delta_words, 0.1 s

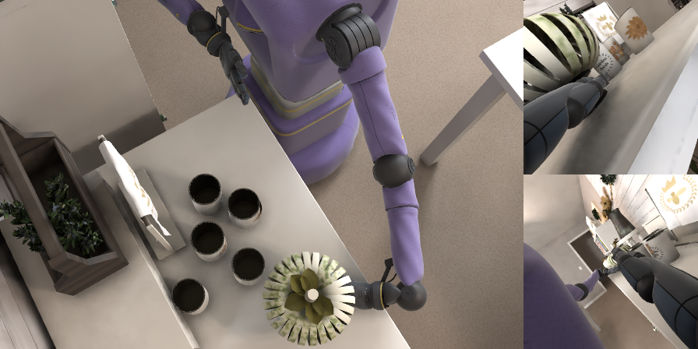R 12 1220 627, 96 12 -25, -23 -15 -96, 26, tips 51 88 63, 26 130 85, 7 130 85. L 178 1369 118, -46 89 1, 89 46 -1, 26, tips 51 -88 63, 26 -130 84, 7 -130 84. Camera 1342, 1 96 29, 100 -1 0

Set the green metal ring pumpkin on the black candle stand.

R right 0 close 1t499501501i500499500m500499500 L right 7 away 9 tipaway 0 close 1t500499500i500500501m500499499
